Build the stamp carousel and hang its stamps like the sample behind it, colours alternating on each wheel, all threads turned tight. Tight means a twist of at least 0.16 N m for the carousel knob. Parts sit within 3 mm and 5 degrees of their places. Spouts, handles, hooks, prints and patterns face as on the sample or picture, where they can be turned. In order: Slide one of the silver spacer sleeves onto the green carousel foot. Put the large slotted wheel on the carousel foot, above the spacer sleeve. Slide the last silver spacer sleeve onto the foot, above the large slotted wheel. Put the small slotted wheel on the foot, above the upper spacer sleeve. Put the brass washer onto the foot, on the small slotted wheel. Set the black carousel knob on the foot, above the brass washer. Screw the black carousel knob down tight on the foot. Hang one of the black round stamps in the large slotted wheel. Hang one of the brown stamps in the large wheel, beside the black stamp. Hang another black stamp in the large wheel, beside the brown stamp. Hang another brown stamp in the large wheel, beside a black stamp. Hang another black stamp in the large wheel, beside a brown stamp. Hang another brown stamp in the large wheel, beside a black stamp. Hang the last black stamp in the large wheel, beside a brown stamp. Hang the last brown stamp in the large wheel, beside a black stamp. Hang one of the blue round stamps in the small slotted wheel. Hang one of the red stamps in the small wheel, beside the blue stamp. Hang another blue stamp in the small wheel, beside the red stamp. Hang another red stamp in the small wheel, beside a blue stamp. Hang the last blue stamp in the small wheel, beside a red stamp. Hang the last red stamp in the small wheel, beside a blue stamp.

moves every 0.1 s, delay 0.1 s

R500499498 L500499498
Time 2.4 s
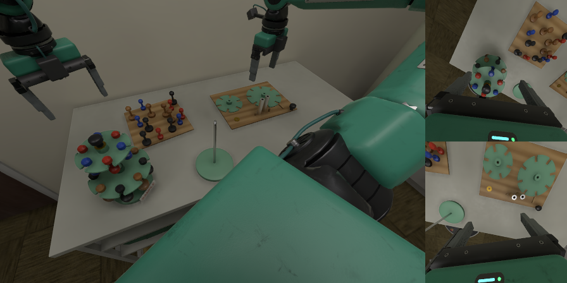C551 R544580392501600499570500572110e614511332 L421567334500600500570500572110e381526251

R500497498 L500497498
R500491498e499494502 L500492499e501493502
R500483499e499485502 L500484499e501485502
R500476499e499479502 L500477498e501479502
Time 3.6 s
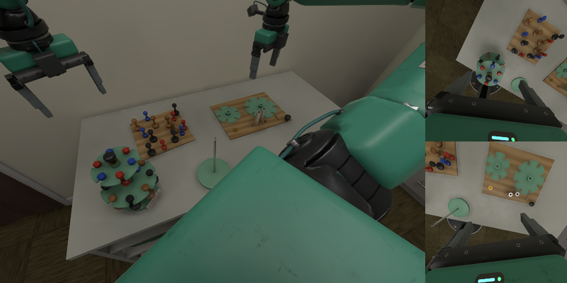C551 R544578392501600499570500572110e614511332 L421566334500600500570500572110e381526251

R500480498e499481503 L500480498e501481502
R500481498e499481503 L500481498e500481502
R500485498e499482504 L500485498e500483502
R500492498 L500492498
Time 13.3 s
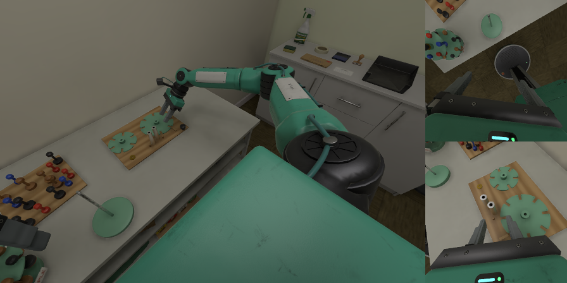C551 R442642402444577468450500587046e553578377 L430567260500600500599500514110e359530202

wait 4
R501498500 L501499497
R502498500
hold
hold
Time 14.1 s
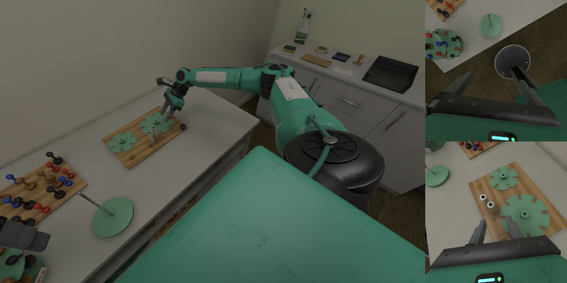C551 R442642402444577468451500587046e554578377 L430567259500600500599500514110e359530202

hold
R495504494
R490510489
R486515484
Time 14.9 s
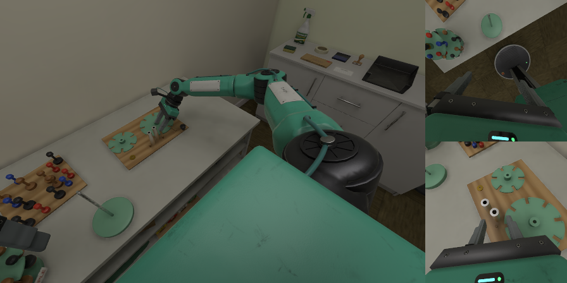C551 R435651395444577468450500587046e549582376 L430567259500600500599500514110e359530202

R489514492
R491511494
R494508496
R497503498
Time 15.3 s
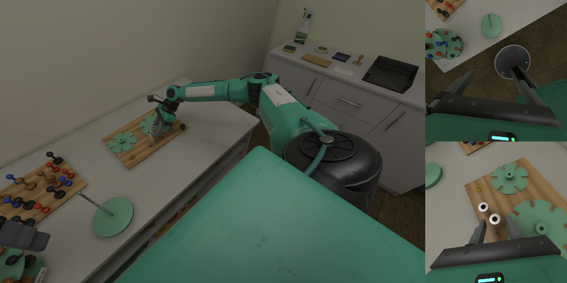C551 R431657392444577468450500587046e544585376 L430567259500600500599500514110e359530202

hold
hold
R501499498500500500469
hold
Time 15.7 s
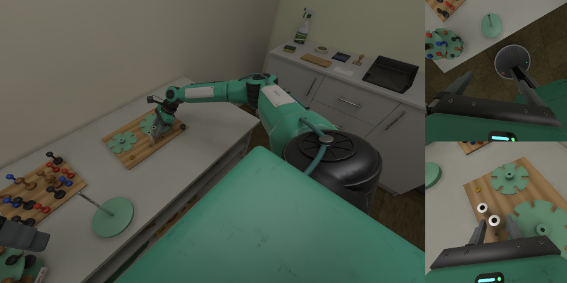C551 R430657392444577468451500587042e543585375 L430567259500600500599500514110e359530202

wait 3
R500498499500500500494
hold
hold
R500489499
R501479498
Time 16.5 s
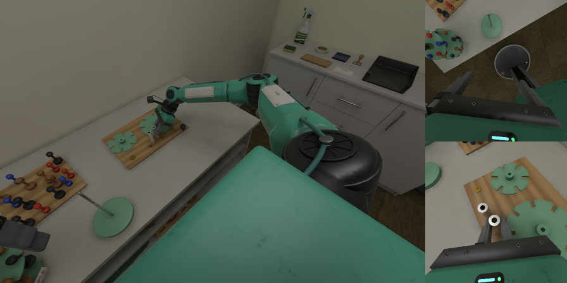C551 R431657392444577468451500587020e543585375 L430567259500600500599500514110e359530202

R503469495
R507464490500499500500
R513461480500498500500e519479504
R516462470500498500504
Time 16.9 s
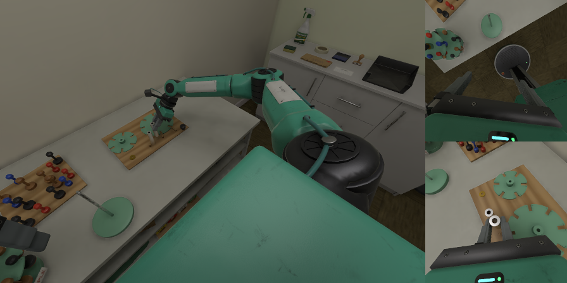C551 R432647390444577468450500587021e548581377 L430567259500600500599500514110e359530202

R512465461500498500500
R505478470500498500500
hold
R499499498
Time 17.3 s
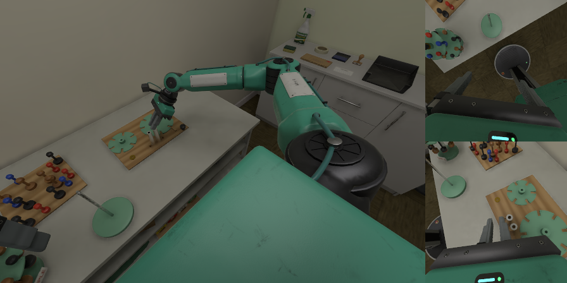C551 R436633378445577467448499586015e556573378 L430567260500600500599500514110e359530202

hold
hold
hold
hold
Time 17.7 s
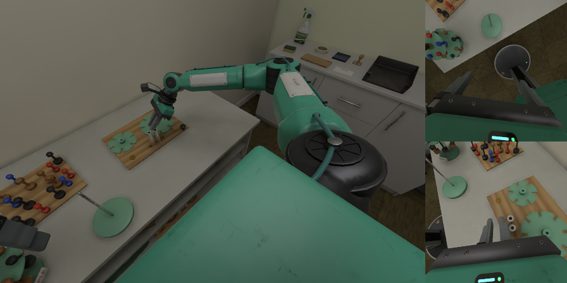C551 R436633377445577467448500585015e556573377 L430567259500600500599500514110e359530202

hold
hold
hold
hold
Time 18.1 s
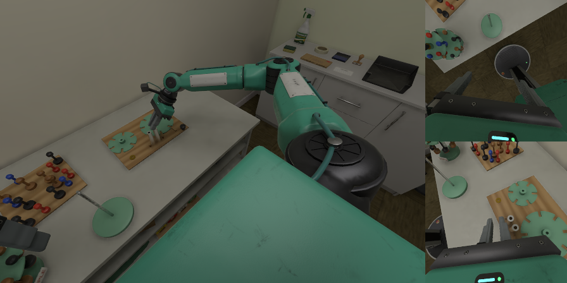C551 R436633377445577467448500585015e556573377 L430567260500600500599500514110e359530202

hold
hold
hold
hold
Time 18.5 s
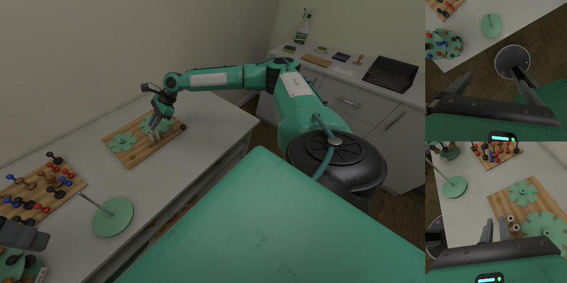C551 R436633377445577467448500585015e556573377 L430567260500600500599500514110e359530202

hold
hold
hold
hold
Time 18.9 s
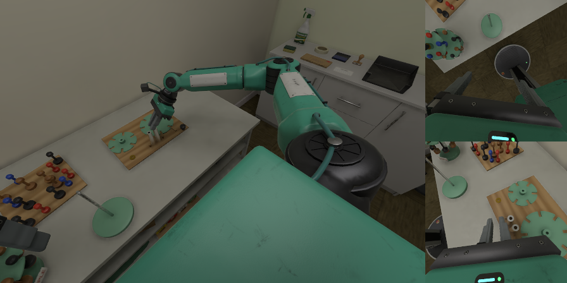C551 R436633377445577467448500585015e556573377 L430567260500600500599500514110e359530202

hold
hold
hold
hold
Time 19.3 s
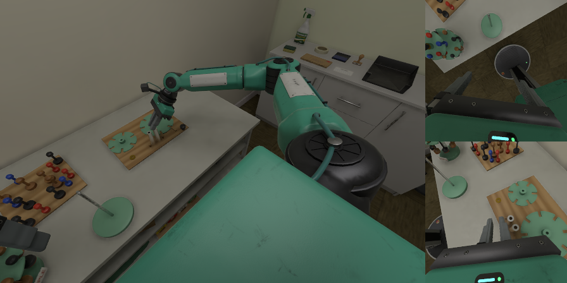C551 R436633377445577467448500585015e556573377 L430567260500600500599500514110e359530202

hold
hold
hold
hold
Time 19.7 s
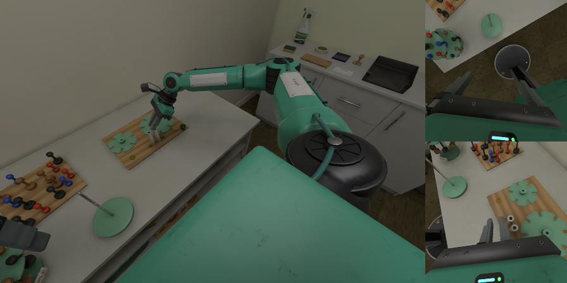C551 R436633377445577467448500585015e556573377 L430567260500600500599500514110e359530202

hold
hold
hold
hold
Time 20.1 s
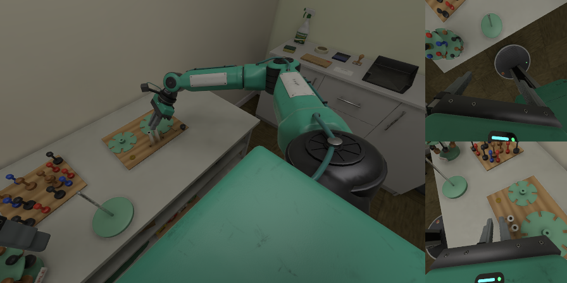C551 R436633377445577467448500585015e556573377 L430567260500600500599500514110e359530202

hold
hold
R503502505500502500531
R507506512500505500500
R512511520500509500500
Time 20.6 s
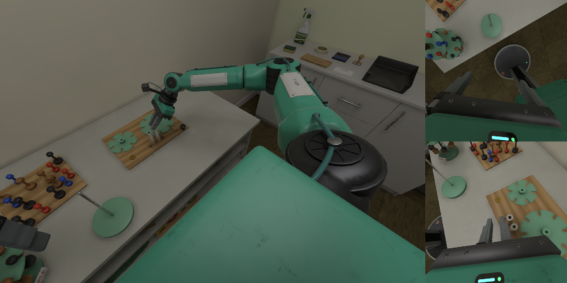C551 R437634379445577468449500586027e557573377 L430567260500600500599500514110e359530202

R514514525500511500500
R513516526500511500500
R510516523500510501500
R504515514500507500500
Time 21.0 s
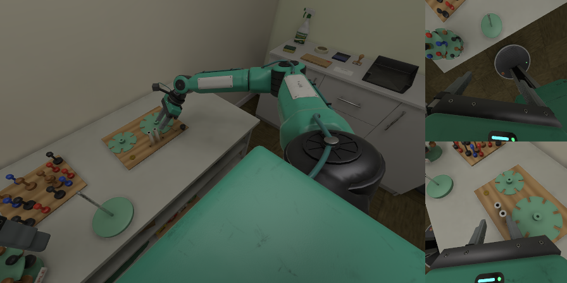C551 R442641389441577476463500593046e561575376 L430567260500600500599500514110e359530202

R498514507500504500500
R494511500501502500500e491503501
R494507498
R496502498
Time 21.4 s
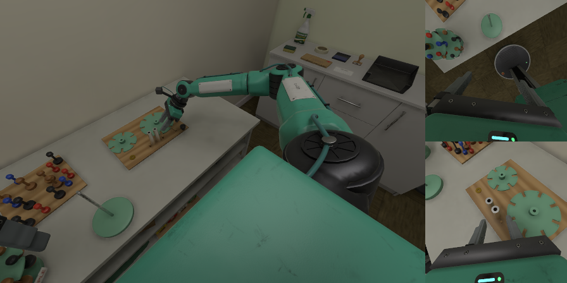C551 R441646392439577479468500595046e560577376 L430567260500600500599500514110e359530202

hold
R501499499
R501499498
hold
hold
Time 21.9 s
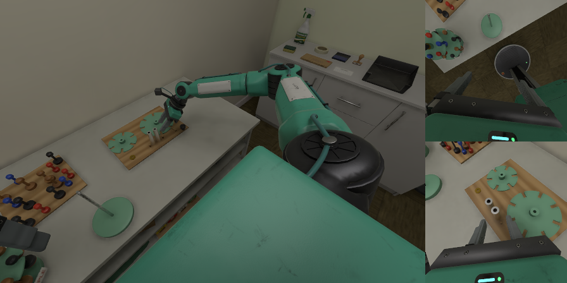C551 R440647392439577480468500595046e559577376 L430567259500600500599500514110e359530202

hold
hold
R500499499
R499499499
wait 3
R496504497
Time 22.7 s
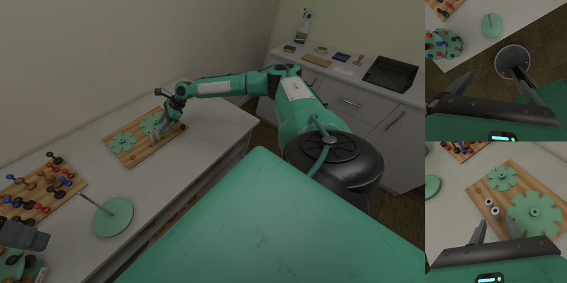C551 R440647392439577480468500595046e559578376 L430567260500600500599500514110e359530202

R491509496
R488514495
R486515495
R487515495
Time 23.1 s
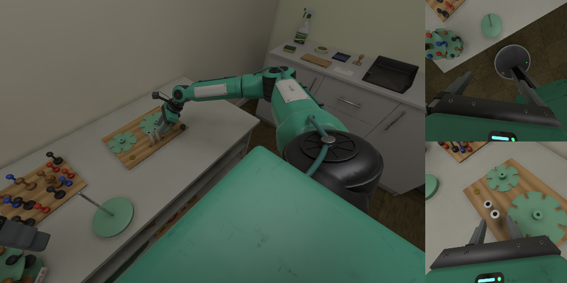C551 R436652391439577480468500595046e555580376 L430567260500600500599500514110e359530202

R489513495
R492509496
R494506497
hold
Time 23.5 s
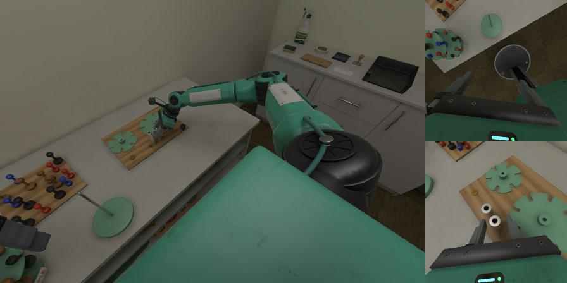C551 R432657389439577480468500595046e550583376 L430567259500600500599500514110e359530202

hold
R500499498
R500499498500500500470
hold
hold
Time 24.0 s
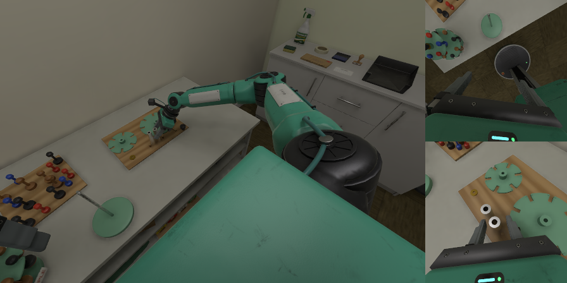C551 R431658389439577480468500595042e549584376 L430567259500600500599500514110e359530202

hold
hold
R501499499500500500494
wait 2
R500489499
R500479498e501489503
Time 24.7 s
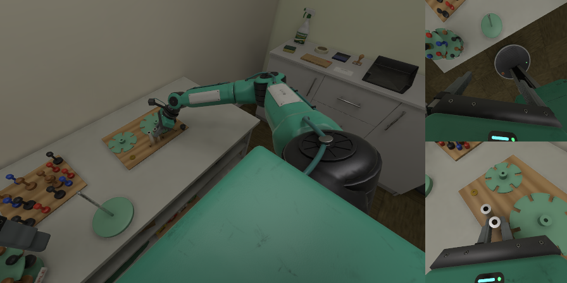C551 R432658389439577479468500595020e550584376 L430567259500600500599500514110e359530202

R502472495e504485504
R506471490500499500500e509485503
R511473478500497500500e515487501
R516476466500496500500e519488500
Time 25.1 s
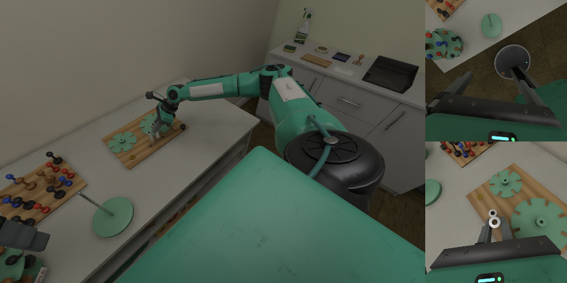C551 R433647387439577479467500594020e553578377 L430567259500600500599500514110e359530202

R514477456500496500500e518487500
R509475452500495500500
R499472450500494500500
R492473450499494500500
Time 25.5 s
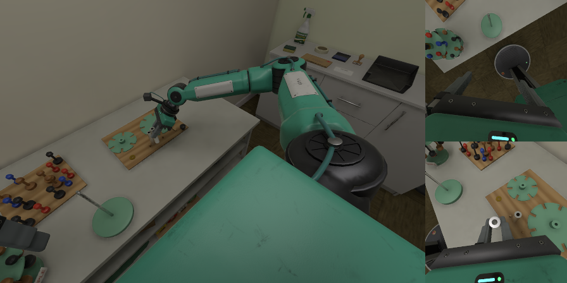C551 R438637369441577476461499592020e560572377 L430567260500600500599500514110e359530202

R485473451499495500500
R482473452500495500500e479491505
R480472452500495500500
R480473453500495500500
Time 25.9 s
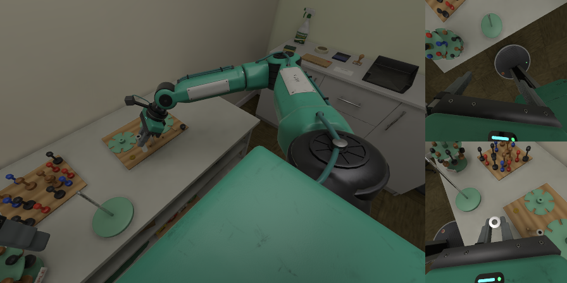C551 R432626349443577471455500589020e555569378 L430567260500600500599500514110e359530202

R480473453500495500500
R480473453500495500500
R480473453500495500500e462490501
R480472453500495501500e462486500
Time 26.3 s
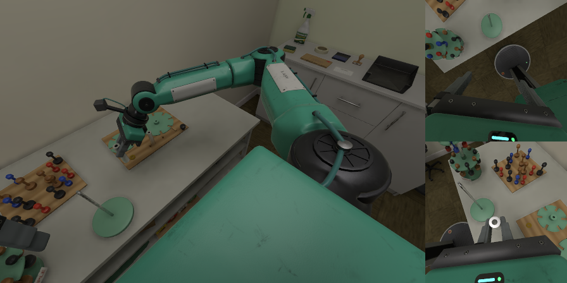C551 R423615330445577467448500586020e543566380 L430567260500600500599500514110e359530202

R480471454499495501500
R481471455499495500500
R481471458500495500500
R482471461500495500500
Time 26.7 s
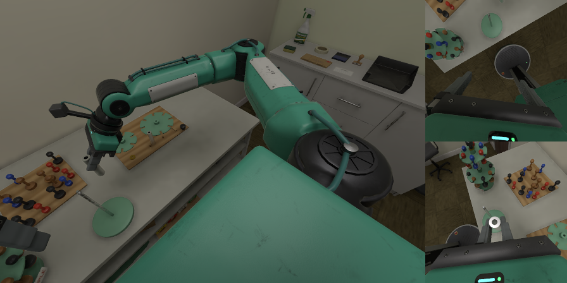C551 R415603311448577463442500582020e526561379 L430567260500600500599500514110e359530202

R484474467500496500500
R487477474500497500500
R491485481500498501500e481490494
R494493487
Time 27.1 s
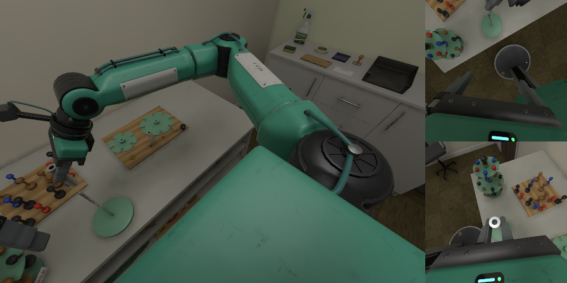C551 R408593299450577460438500579020e512556376 L430567260500600500599500514110e360530202

R497502493
R500506497500499500500
R501508499
R501507500
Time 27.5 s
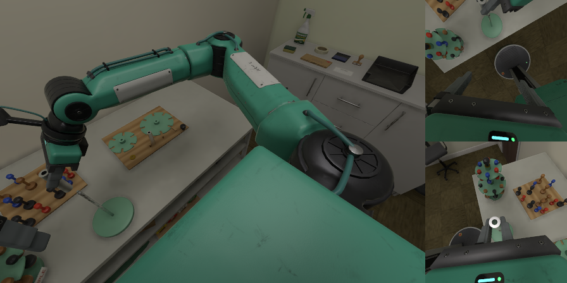C551 R407595296450577460437500578020e509555374 L430567260500600500599500514110e359530202

R501504500
hold
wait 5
R502500499
hold
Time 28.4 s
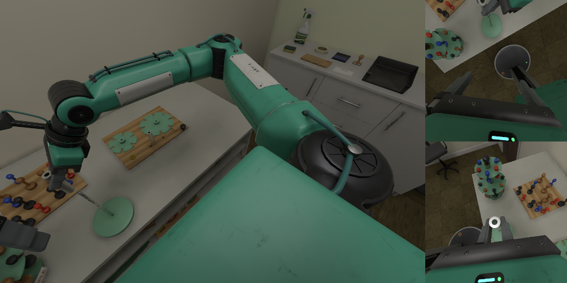C551 R407596296450577460437500578020e509556374 L430567260500600500599500514110e359530202

hold
hold
R504503502
R506507503
R505509503
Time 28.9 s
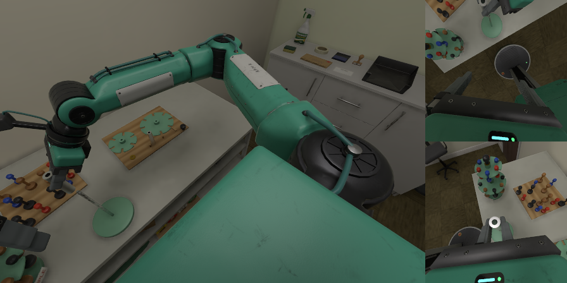C551 R407597297450577460437500578020e509557375 L430567260500600500599500514110e360530202

R503509501
R502510500
R501511499
R501513500
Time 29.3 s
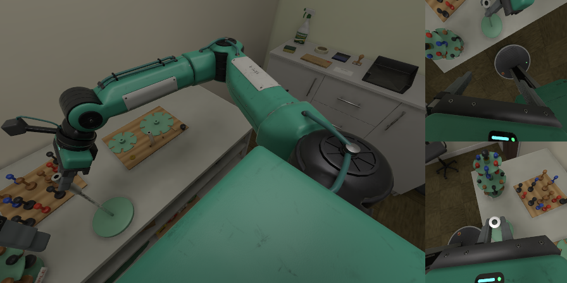C551 R409601297450577460437500578020e511559375 L430567260500600500599500514110e359530202

R501516500
R502526500
R502534500e499516498
R502541500e500519498
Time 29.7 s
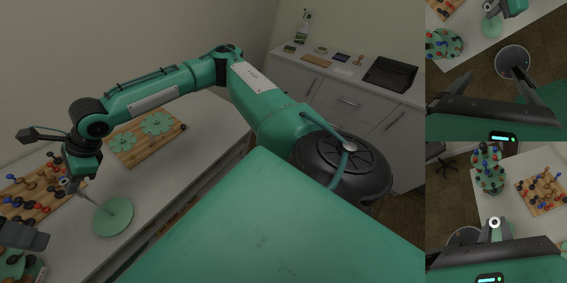C551 R408609298450576459437500578020e511564375 L430567260500600500599500514110e360530202

R502543500e499520497
R502544500
R502543501
R502543501
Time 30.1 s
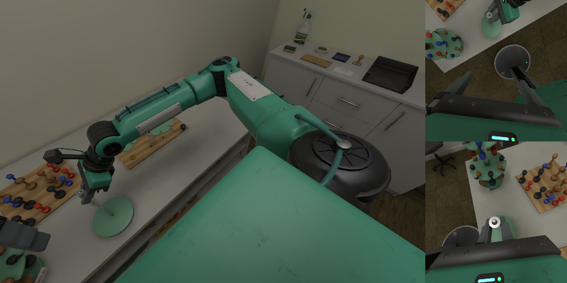C551 R408627297450577459437500578020e511572374 L430567260500600500599500514110e360530202

R502544501
R502541501500501500500
R502536501
R502527501e499512496
